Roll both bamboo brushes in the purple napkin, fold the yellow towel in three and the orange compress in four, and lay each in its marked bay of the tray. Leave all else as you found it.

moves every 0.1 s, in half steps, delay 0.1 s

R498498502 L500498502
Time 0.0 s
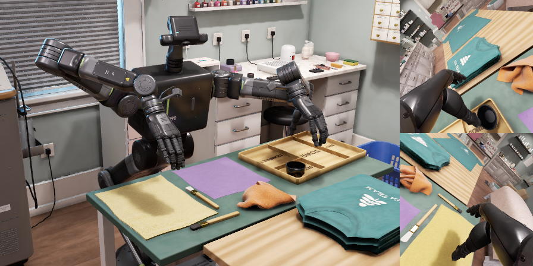C520 R480638589500600500559500420096t515488623i521606624m504606625r487607622l472604602e390571625 L590638634500600500441500580096t515512623i521394624m504394625r487393622l472396602e602624721

hold
Li501500500r500511501l500502501
L498498502i502500500m501500500r500542494l502524507
Li502500500m502500500r502563467l506554496
Lr503549448l507560468
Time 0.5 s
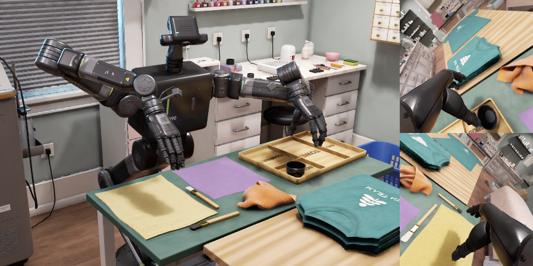C520 R480638589500600500559500420096t515488623i521606624m504606625r487607622l472604602e390571625 L590638634500600500441500580096t515512623i523395624m505394625r487425619l473413608e602624721

Ll504536455
Ll501509466
Ll500499488
Lr500499495l501500495
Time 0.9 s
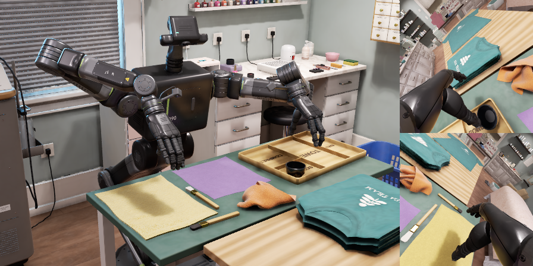C520 R480638589500600500559500420096t515488623i521606624m504606625r487607622l472604602e390571625 L590638635500600500440500580096t515512623i523394624m506394625r490461571l478462564e602624721

R500498502 Ll501499497
Ri501500500r500489501l500498501 Ll500499497
Ri502500500m501500500r500458494l502476507
Rm502500500r502437467l506446496
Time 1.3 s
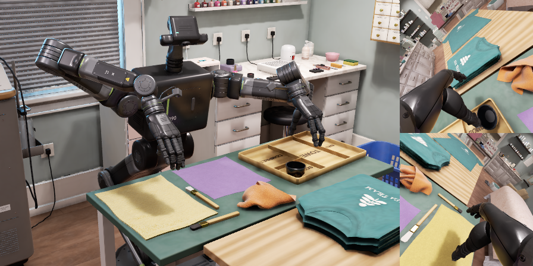C520 R480639589500600500559500420096t515488623i522605624m504606625r487598623l472602604e390571625 L590638635500600500441500580096t515512623i523394624m506394625r490460566l479461560e602624721

Rm502500500r503452448l507440467
Ri501500500l505464455
Rr501497481l501491466
Rr500500496l500501485
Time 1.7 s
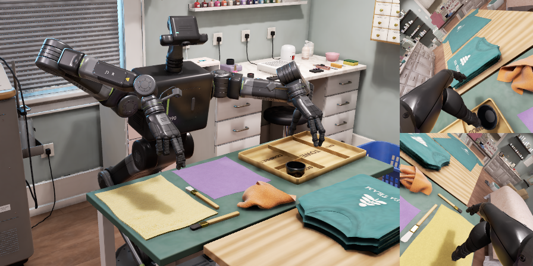C520 R480639589500600500559500420096t515488623i523605624m506606625r490540572l479537569e390571625 L590638635500600500441500580096t515512623i523394624m506394625r490460566l478461560e602624721

Rr500500498l500501496
Rr500501496l500501498
L499498504502504498500
Rr500500498 L501498506503510495500e504484509
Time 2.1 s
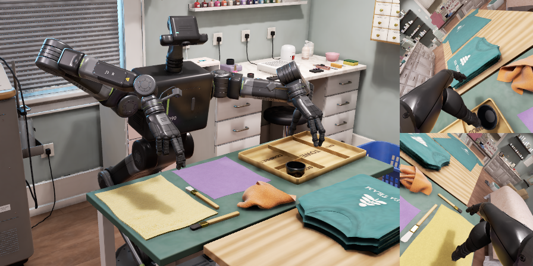C520 R480638589500600500559500420096t515488623i524605624m506606625r490540567l478539560e390571625 L590638635500600500441500580096t515512623i523394624m506394625r490460566l478461560e602624721

L502500510505516493500e506470519
L505502513506520491500e508460529
L508504521510524490500e507456535
L513508526511528492500e506450544
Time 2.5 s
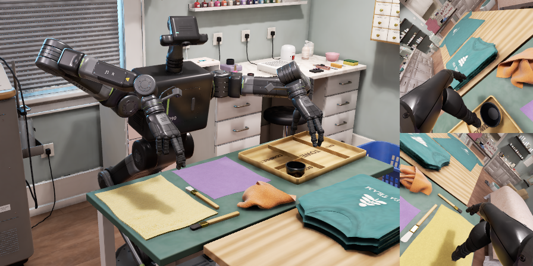C520 R480638589500600500559500420096t515488623i524605624m506606625r490540566l478539560e390571625 L591638636505600504450499586096t515512623i523394624m506394625r490460566l478461560e603619724

L519510533511530494500e504444554
L522512541511530496500e504448560
L526514548510528498500e500450565
L528518552506526501500e498456574
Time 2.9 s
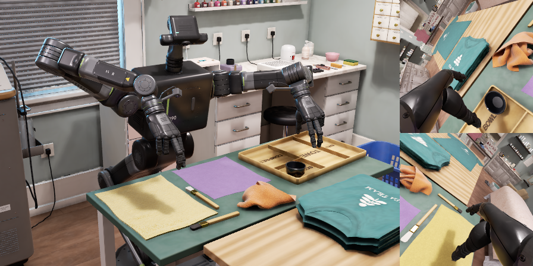C520 R480639589500600500559500420096t515488623i524605624m506606625r490540566l478539560e390570625 L595641643511599510467494594096t515512623i523394624m506394625r490460566l478461560e604610733

L531516553503522506500e495458576
Re502496500 L531514553500520508500e490466575
L528516552496516511500e489476571
L523516546492512512500e488484565
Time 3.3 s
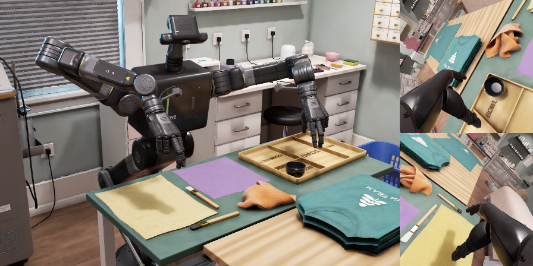C520 R480638589500600500559500420096t515488623i524605624m506606625r490540566l478539560e391570625 L600644652509599510481492598096t515512623i523394624m506394625r490460566l478461560e602602747

L520510539490510510500e488488563
L517508533490506510500e490496551
L514506528489504508500e491500538
L508504521491502508500e494504530
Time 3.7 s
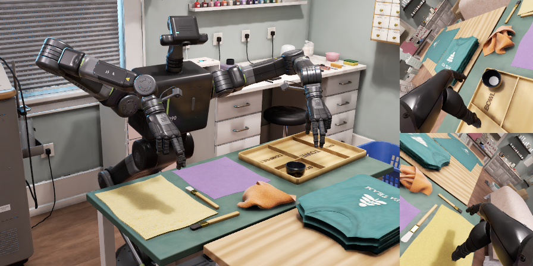C520 R481638589500600500559500420096t515488623i524605624m506606625r490540566l478539560e390570625 L604647659503600504488497599096t515512623i523394624m506394625r490460566l478461560e600600759

L505502513493502505500e494498522
Le498500509
hold
L498498500
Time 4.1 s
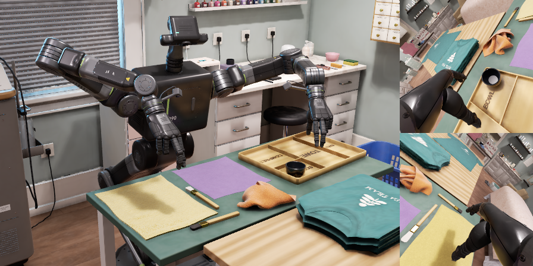C520 R481638589500600500559500420096t515488623i524605624m506606625r490540566l478539560e390570625 L605648661500600500489500599096t515512623i523394624m506394625r490460566l478461560e599600763

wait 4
L498496502
L496494503
hold
hold
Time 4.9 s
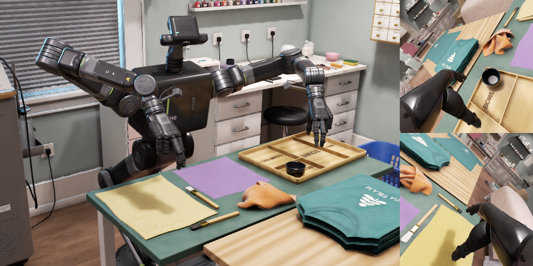C520 R481638589500600500559500420096t515488623i524605624m506606625r490540566l478539560e391570625 L605648661500600500489500599096t515512623i523394624m506394625r490460566l478461560e599600763

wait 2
R496496499
R492492491500504498500
R484488481499506494500
R474484470498510492500
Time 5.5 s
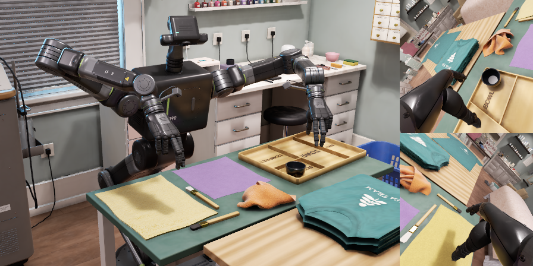C520 R480638588501600500558500419096t515488623i524605624m506606625r490540566l478539560e390571625 L604647661500600500489500599096t515512623i523394624m506394625r490460566l478461560e599600763

R466482462498512490500 L498498500
R458478453500516488500e462528512
R449478447501518485500e456534515
R442480442501520484500e452544515
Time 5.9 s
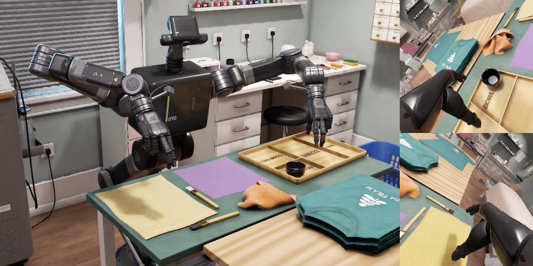C520 R474635580508600499551496414096t515488623i524605624m506606625r490540566l478539560e384576626 L604647661500600500489500599096t515512623i523394624m506394625r490460566l478461560e599600763

R435484439502522481500e449556512
R433492438504522479500e451566510
R432500436506522476500
R437514439508520476500
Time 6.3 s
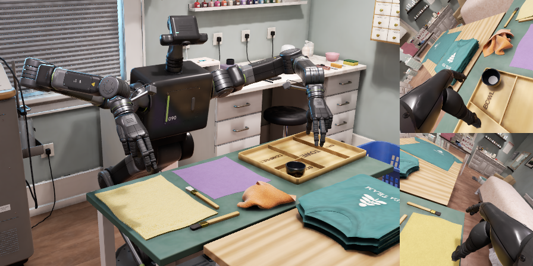C520 R462632568521598500538492408096t515488623i524605624m506606625r490540566l478539560e374586628 L604647661500600500489500599096t515512623i523394624m506394625r490460566l478461560e599600763

R446524441510518476500e470594494
R457536445514514477500e481598485
R474548448514508477500e493606477
R495558452516504479500e506606468
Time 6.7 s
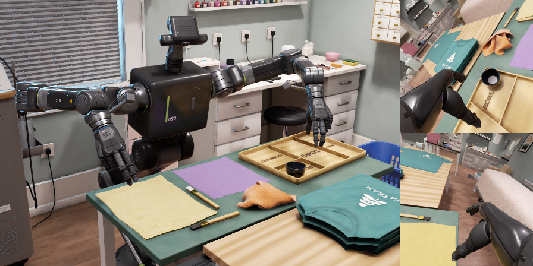C520 R454637557536593504526494404096t515488623i524605624m506606625r490540566l478539560e368603627 L604647661500600500489500599096t515512623i523394624m506394625r490460566l478461560e599600763

R521564459516500479500e523600459
R546566465517494482500e539592452
R572562470513488485500e556586444
R595554477512482489500e572574439
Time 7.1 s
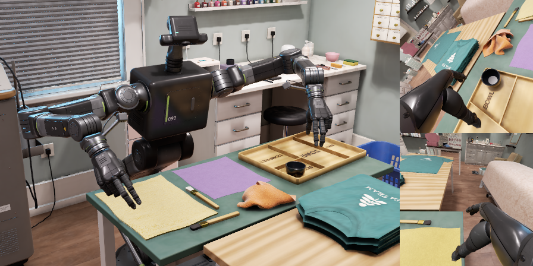C520 R459649549548586515528502404096t515488623i524605624m506606625r490540566l478539560e372622620 L604647661500600500489500599096t515512623i523394624m506394625r490460566l478461560e599600763

R615544486509478492500e583560437
R631532495506474497500e595540435
R641522501502472500500e603522435
R640514507501474506500e610502438
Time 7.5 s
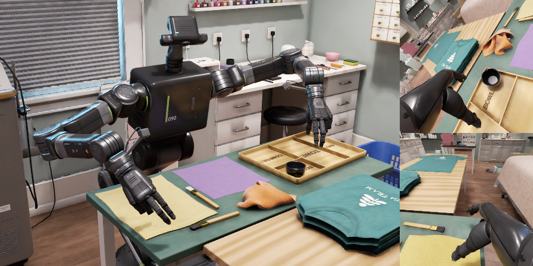C520 R481658547548583528542506410096t515488623i524605624m506606625r490540566l478539560e387634608 L604648661500600500489500599096t515512623i523394624m506394625r490460566l478461560e599600763

R634512510500480512500e610486446
R620508511499486516500e605472453
R610500509496490521500e603458462
R599492505490492522500e598450469
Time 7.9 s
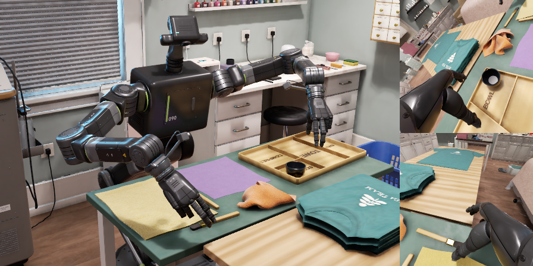C520 R505661549537586534553511416096t515488623i524605624m506606625r490540566l478539560e408633598 L604648661500600500489500599096t515512623i523394624m506394625r490460566l478461560e599600764

R590482503485494525500e595442477
R575480500480494524500e590440482
R564476496478496525500e582440492
R553474490474496523500e575442498
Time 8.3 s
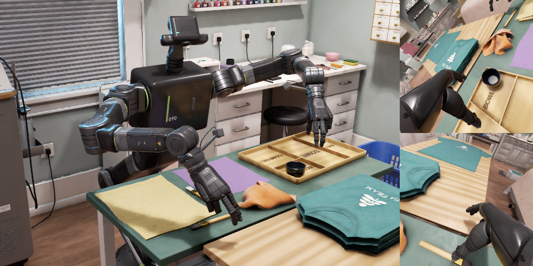C520 R521658549521594527555511418096t515488623i524605624m506606625r490540566l478539560e426622593 L605648661500600500489500599096t515512623i523394624m506394625r490460566l478461560e599600764

R545470489474498521500e569444501
R536468487475500519500e560450505
R528466486479500516500e551454508
R520464488480500514500e544462508
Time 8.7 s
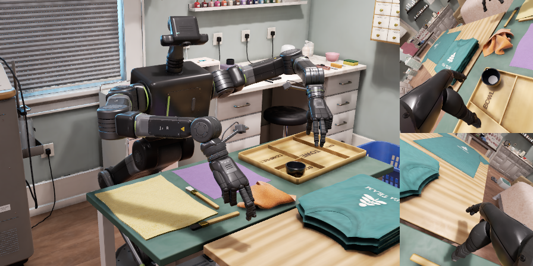C520 R529654546507599512555506417096t515488623i524605624m506606625r490540566l478539560e439612594 L605648661500600500489500599096t515512623i523394624m506394625r490460566l478461560e599600764

R515468491482500512500e533466510
R509476492485502509500e524476508
R505484495e517486505
R500492498e507494503
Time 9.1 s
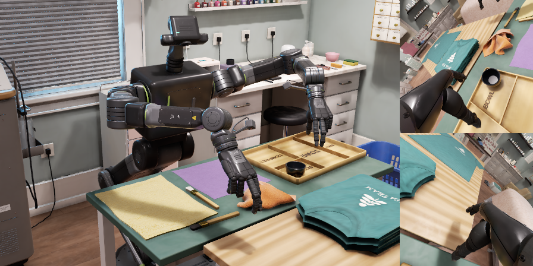C520 R532648544500600501555501416096t515488623i524605624m506606625r490540566l478539560e445605595 L605648661500600500489500599096t515512623i523394624m506394625r490460566l478461560e599600764

R498496500498500500500e504496501
Re502500500
hold
R498498500
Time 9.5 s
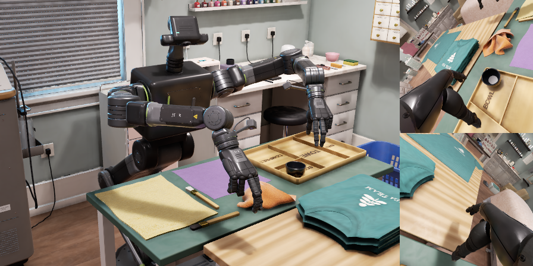C520 R532648543500600500554500416096t515488623i524605624m506606625r490540566l478539560e446604596 L605648661500600500489500599096t515512623i523394624m506394625r490460566l478461560e599600764

R498504500t500503501i500494501m500497500 Lt500497501i500506501m500503500
R496538501t500509501i500488501m500491500 Lt500491501i500512501m500509500
R496566501502500498500t500512501i500486500m500488500 Lt500488501i501514500m500512500
R496558501t500512500i500489500m500488500 L498498500502500498500t500488500i501512500m500512500
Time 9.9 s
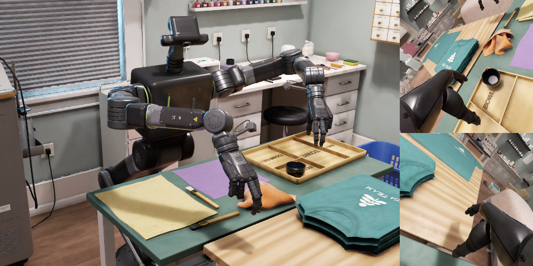C520 R532652543500600500554500416088t515494624i524595626m506600625r490540566l478539560e446605595 L605647661500600500489500599088t515506624i523405626m506400625r490460566l478461560e599600764

Rt500511500i500488500m500488500 Lt500489500i500512500m500512500
Rt500512500i500487500m500488500 Lt500487500i500513500m500512500
Rt500514500i500488500m500488500 Lt500486500i500505500m500512500
Rt500512500i500488500m500488500 Lt500495500i500505500m500505500
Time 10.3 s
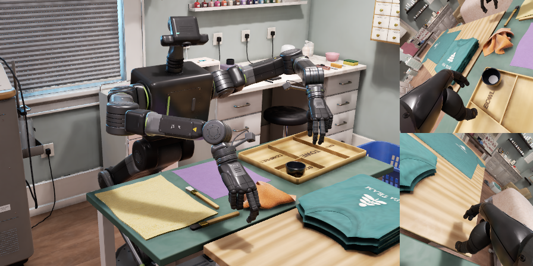C520 R532658543501600501554500416057t515510624i524579625m506584625r490540566l478539560e445609595 L605647661501600501489500599057t515490624i524421625m506416625r490460566l478461560e599600763

Rt500510500i500495500m500488500 Lt500497500m500505500
Rt500509500i500495500m500495500 Lt500501500i500501500m500501500
R496496501t500503500m500495500 Lt500488499i499505500m500507499r500500499l500500499
Rt500503500 L496498501t500498500i500501500m500502500r499500500l501500500
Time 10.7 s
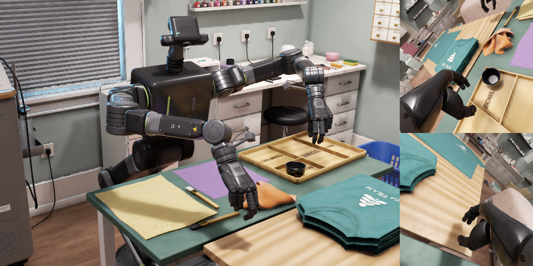C520 R532657543501600501554500416033t515523624i524570625m506572625r490540566l478539560e445609595 L605648661501600501489500599048t515485624i524423625m506422625r490460566l478461560e599600763

Rt500504499i500497499m500496499r500500499l501500499 Lt500491499i500505499m500505499r500500499
Rt501515496i499492498m500492497r500500497l501500498 Lt500503500i500498500m500499500r500500501
Rt500501500i500501500m501500500r499500500l501500500
Rt500496501i500503501m500502501r500500501l500500501
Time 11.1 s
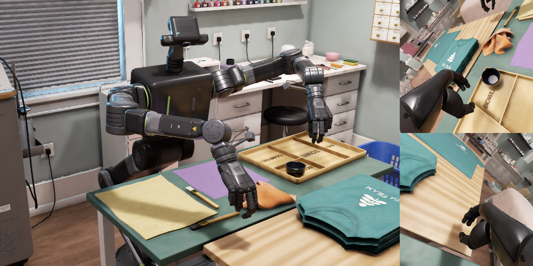C520 R532657543501600500554500416018t516532622i523564624m506565624r490540565l479539559e445609595 L605648661501600501489500599039t515479624i523426625m506425625r490460566l479461560e599600763

B495500500
B482499500
B465498500
B452498500
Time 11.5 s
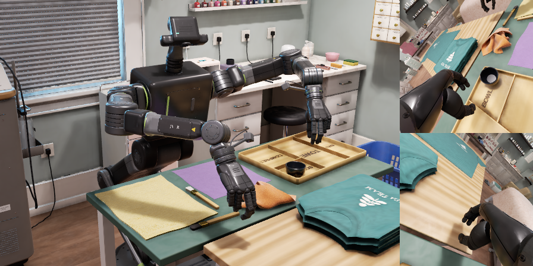C520 R530658546500600501554501416028t515525624i523568625m506568625r490540566l479539560e443609597 L603649664500600501489499599043t515482624i523424625m506424625r490460566l479461560e597600766

B447498500
B451498500
B462498500
B478499500
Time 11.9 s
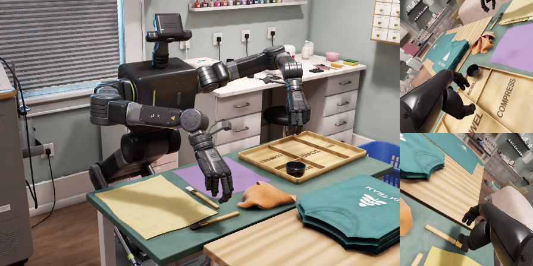C520 R516656564501600500554499416028t515525624i523568625m506568625r490540566l479539560e430609612 L588647682501600500489500599043t515482624i523424625m506424625r490460566l479461560e585600782

hold
hold
hold
hold
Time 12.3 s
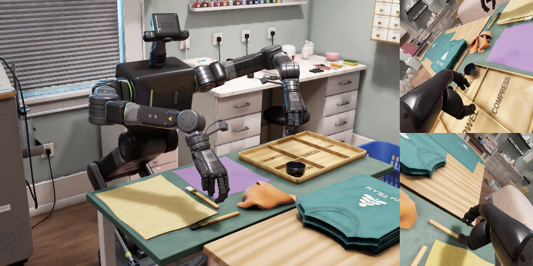C520 R515658565500600501554500416028t515525624i523568625m506568625r490540566l479539560e427609617 L587648683500600501489499599043t515482624i523424625m506424625r490460566l479461560e581600785

hold
hold
hold
hold
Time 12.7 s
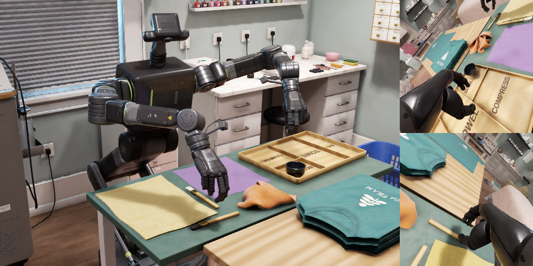C520 R514657565501600500554500416028t515525624i523568625m506568625r490540566l479539560e427609616 L587647684501600500489500599043t515482624i523424625m506424625r490460566l479461560e581600785

hold
hold
hold
R498508500
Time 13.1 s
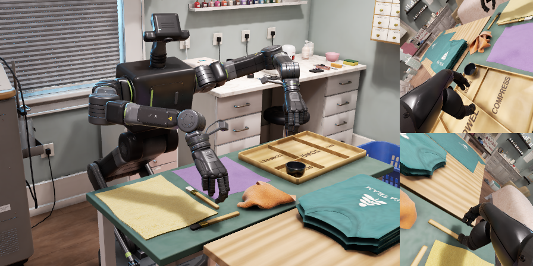C520 R514657565501600501554500416028t515525624i523568625m506568625r490540566l479539560e427609616 L587648683501600501489500599043t515482624i523424625m506424625r490460566l479461560e581600785

R502548500
R506586497
R506596499500500502500
R504572499
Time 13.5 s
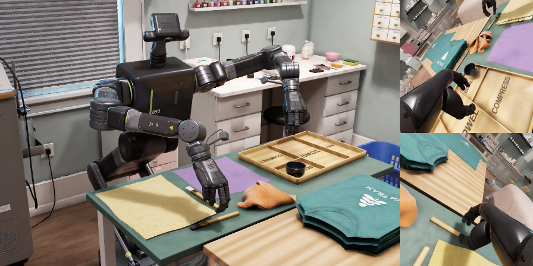C520 R515668565500600501554500416028t515525624i523568625m506568625r490540566l479539560e428613616 L587648683501600500489500599043t515482624i523424625m506424625r490460566l479461560e581600785

R500538502
R498516500
R496502501
R496500501
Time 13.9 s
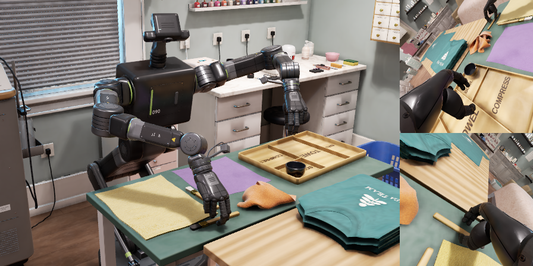C520 R516675565500600501554501416028t515525624i523568625m506568625r490540566l479539560e429618616 L587648683501600500489500599043t515482624i523424625m506424625r490460566l479461560e581600785

R498502500
R498502500
hold
hold
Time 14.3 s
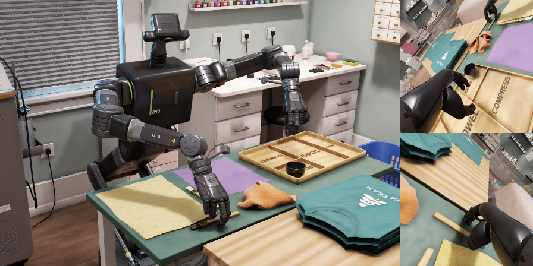C520 R516676565500600501554501416028t515525624i523568625m506568625r490540566l479539560e429618616 L587648683501600501489500599043t515482624i523424625m506424625r490460566l479461560e581600785

R498498500
R498500500
R498504500
R498504502
R498504502
hold
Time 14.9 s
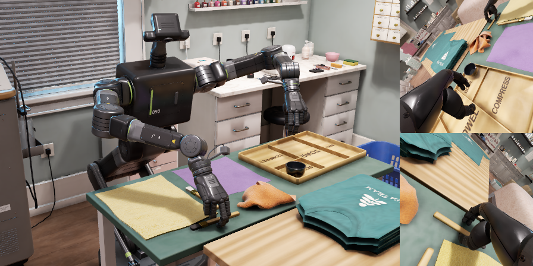C520 R516677565500600500554500416028t515525624i523568625m506568625r490540566l479539560e429619616 L587648683501600501489500599043t515482624i523424625m506424625r490460566l479461560e581600785

L498498500
hold
Ri501501500
R498498500500500500500i501500500
Rt500505500i500496500m500496500
R498498502t500504500
Rt500504500i500495500m500495500
Rt500504500i500495500m500495500
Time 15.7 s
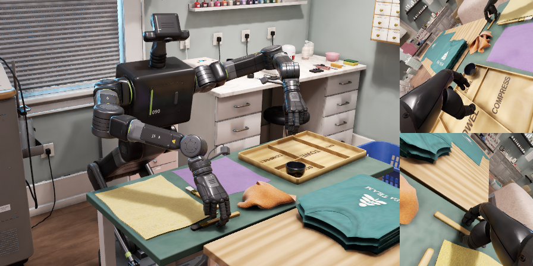C520 R516677565500600500554500416023t515528624i524566625m506565625r490540566l479539560e430619616 L587648683501600501489500599043t515482624i523424625m506424625r490460566l479461560e581600785

R496500501t500504500i500495500m500495500
Rt500504500i500495500m500495500
Rt500504500i500495500m500495500
Rt500505500i500495500m500495500
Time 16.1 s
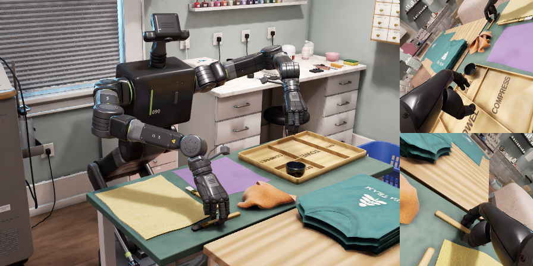C520 R516677565500600500554500416013t515531624i524560625m506559625r490540566l479539560e429619616 L587648683501600500489500599043t515482624i523424625m506424625r490460566l479461560e581600785

Rt500501500i500498500m500499500
Rt500508497i499497498m500497498r500500499l500500499
Rt501514495i498494497m500494496r500500497l500500497
R498500500t501519494i498492497m500492496
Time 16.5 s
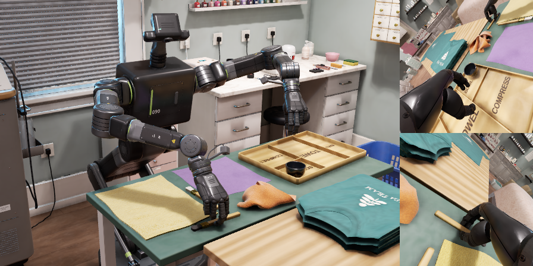C520 R516677565500600500554500416010t515532624i524557625m506558625r490540566l479539559e429619616 L587648683501600500489500599043t515482624i523424625m506424625r490460566l479461560e581600785

R498486500r500500497l501501497
R498466502t501517494r500500497
R499436516r500500497l501501498
R499412537r500500497l500500498
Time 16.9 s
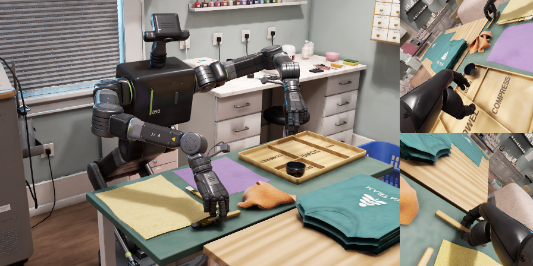C520 R516673565500600500554500416009t516534624i523558625m507557625r490540561l479540556e429618616 L587648683501600501489499599043t515482624i523424625m506424625r490460566l479461560e581600785

R499414567
R498438594500498500500t501516495r500501497l500500498e474458501
R500470614e474470501
R500490624l500501498e482478501
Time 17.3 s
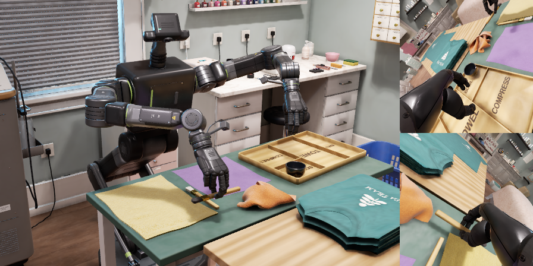C520 R516660579500600500555500416009t516533624i523558625m507557625r490540558l479540553e425610616 L587648683501600500489500599043t515482624i523424625m506424625r490460566l479461560e581600785

R501502628502498502500r499501499e494486501
R501504630502496500500
R501504630
R501504628500496500500r500501499
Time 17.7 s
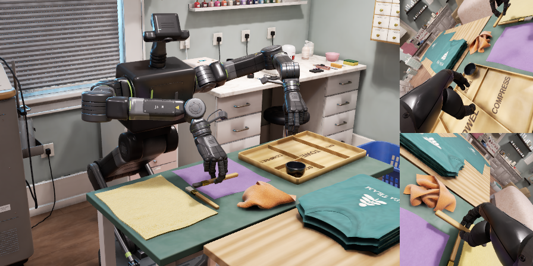C520 R516660602500600500556500417009t516533624i523557625m507557625r490541557l478541552e422607616 L587648683500600501489499599043t515482624i523424625m506424625r490460566l479461560e581600785

R501506628
R501510628e540488506
R500518626502498502500
R501528622
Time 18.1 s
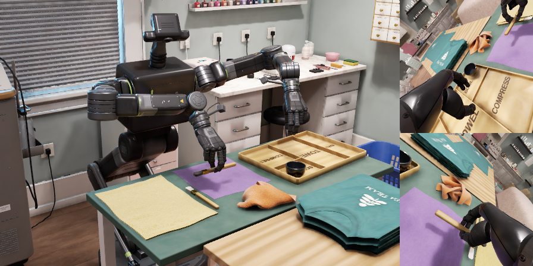C520 R516661626501600499557499418009t516533624i523557625m507557625r490542556l478541551e426606617 L587648683501600501489500599043t515482624i523424625m506424625r490460566l479461560e581600785

R501544618
R499556612
R498558584e560526513
R499550545
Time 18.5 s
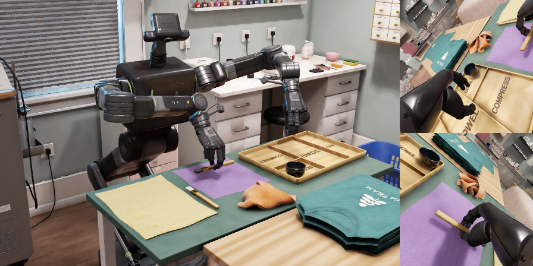C520 R516670648500600500558500418009t516533624i523557625m507557625r490542556l478541551e438608619 L587648683501600501489500599043t515482624i523424625m506424625r490460566l479461560e581600785

R499532515
R496516503
hold
hold
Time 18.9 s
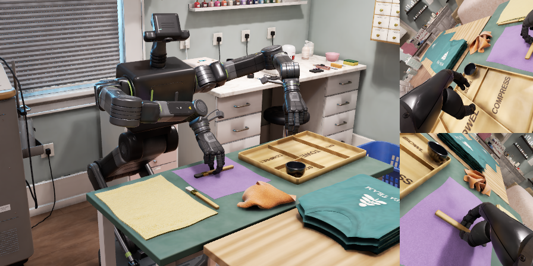C520 R516676652500600500558500418009t516533624i523557625m507557625r490542556l478541551e443612620 L587648683501600501489500599043t515482624i523424625m506424625r490460566l479461560e581600785

Rr500501499
Rt500508498i500496499m499496499
Rt500499500i500501500m500501500r500499500
Rr500499500
Rt500499500i499502500m500502500
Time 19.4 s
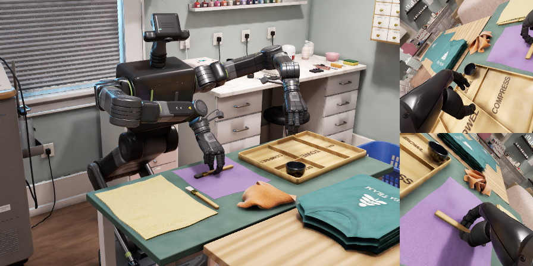C520 R516676652500600500558500418012t515532624i524559626m507559626r490542556l478541551e443612620 L587648683501600500489500599043t515482624i523424625m506424625r490460566l479461560e581600785

Rt500498500i500502500m500502500
Rt500497500i500503500m500503500
Rt500496500i500505500m500505500r500500503l500499503
Rt500498500r500499503
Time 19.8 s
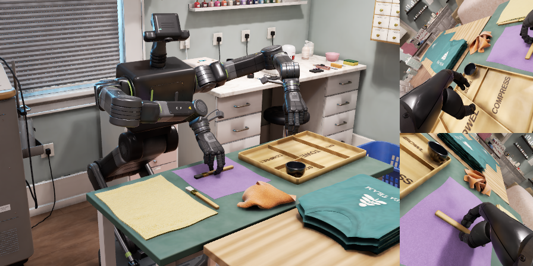C520 R516676652500600500558500418017t515529624i523561626m507562625r490542556l478541552e443612620 L587648683501600501489500599043t515482624i523424625m506424625r490460566l479461560e581600785

Rr500499507l501497504
Rr500499505l501499505
R498496500r500500503
Rr500500502l500500503
